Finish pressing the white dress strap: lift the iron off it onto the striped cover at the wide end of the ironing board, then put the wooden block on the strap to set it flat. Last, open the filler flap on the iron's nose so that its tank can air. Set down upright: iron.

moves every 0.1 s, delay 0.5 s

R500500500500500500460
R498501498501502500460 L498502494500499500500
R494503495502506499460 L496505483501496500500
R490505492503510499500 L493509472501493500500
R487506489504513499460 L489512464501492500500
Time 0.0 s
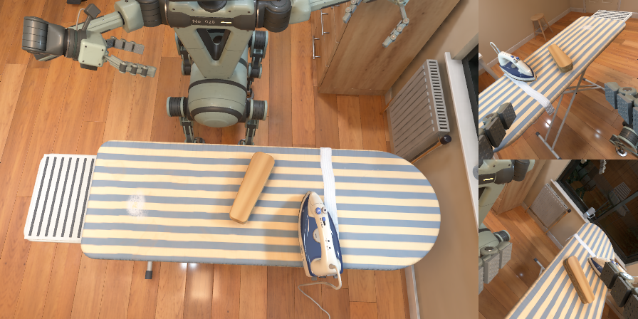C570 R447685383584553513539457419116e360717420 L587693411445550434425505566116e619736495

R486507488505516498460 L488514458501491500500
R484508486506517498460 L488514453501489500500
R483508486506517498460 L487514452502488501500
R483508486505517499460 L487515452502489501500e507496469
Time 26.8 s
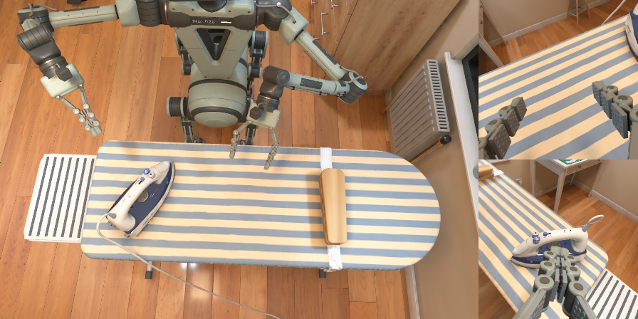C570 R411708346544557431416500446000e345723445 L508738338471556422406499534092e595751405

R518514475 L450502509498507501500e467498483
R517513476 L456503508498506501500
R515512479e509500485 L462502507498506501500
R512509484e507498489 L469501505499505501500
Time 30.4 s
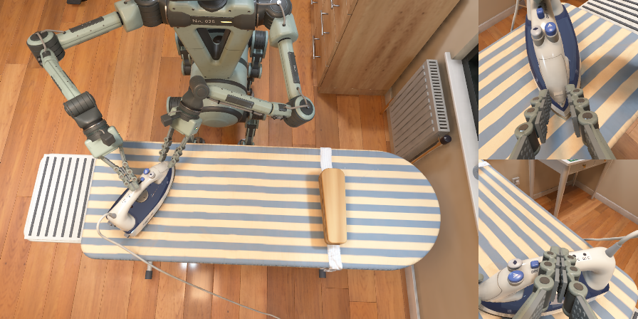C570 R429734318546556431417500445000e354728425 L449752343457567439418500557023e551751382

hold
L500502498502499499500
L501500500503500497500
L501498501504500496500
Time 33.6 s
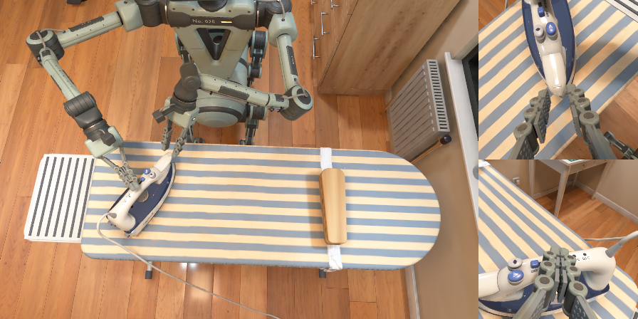C570 R430734318546556431417500445000e354727425 L454742349468582452418500557025e545734380

L500504499499500501475
L501507500496500502500
L502510501495500503500
L502510502495500504500
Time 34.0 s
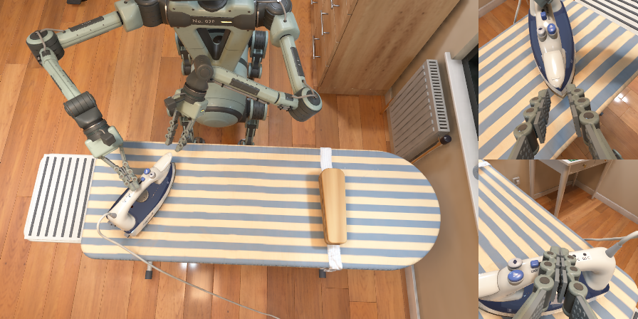C570 R430734318546556431417500445000e354727425 L456741352462574444418500557025e553738381

L501511501494500504500
L500511500494500504500
L498511498495500504500
L498511495495500504500
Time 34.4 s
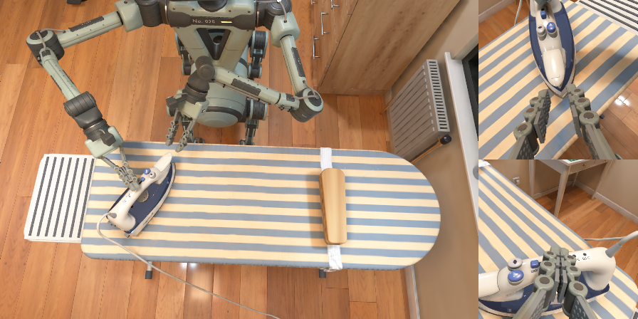C570 R430734318546556431417500445000e354727425 L456743352460571442418500557025e554740382

L495510492495500503500
L493506490496500503500
L494498492499500501500
L497488495501500499500
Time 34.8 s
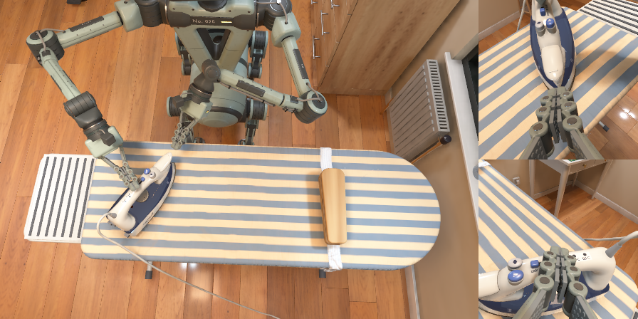C570 R430734318546556431417500445000e354727425 L456747353456562436418500557000e559746383

L498482497
L499481498
L498481496
L496482494
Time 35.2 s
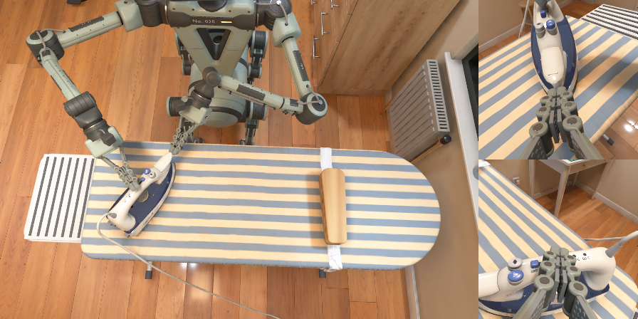C570 R430734318546556431417500445000e354727425 L454750350453556432418500557000e561751385

L494484492
R499509499 L494486490
R499506499 L494489490
R499501499 L494492491
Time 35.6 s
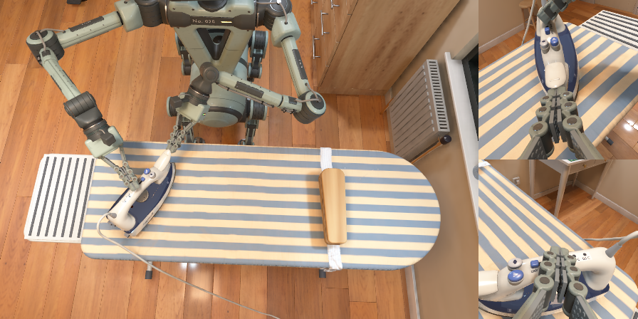C570 R430734318546556431417500445000e354727425 L454742349454557432418500557000e558746383

R498493500 L495494493
R498486501 L497496494
R500487502 L498498497
R500495501
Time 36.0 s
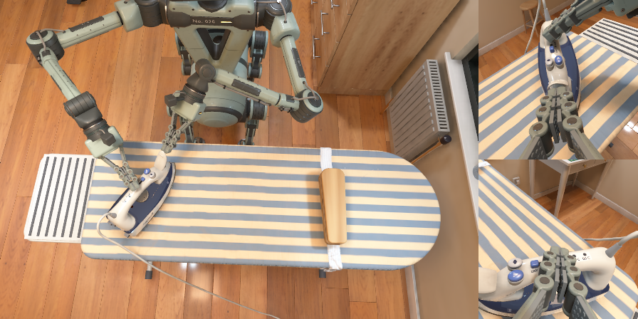C570 R430734318546556431417500445000e354727425 L451735346454557432418500557000e555741382

hold
hold
hold
hold
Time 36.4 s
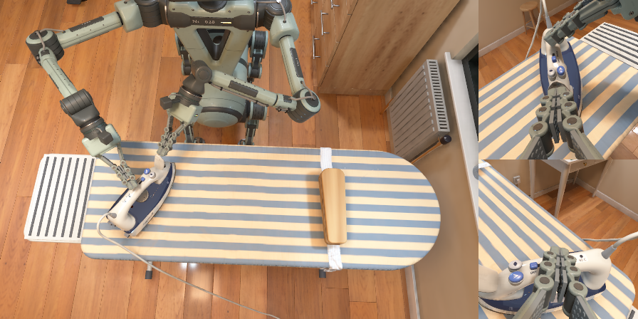C570 R429730318545557432417500445000e355726424 L449732343454557432418500557000e552739381

L500500501
hold
hold
hold
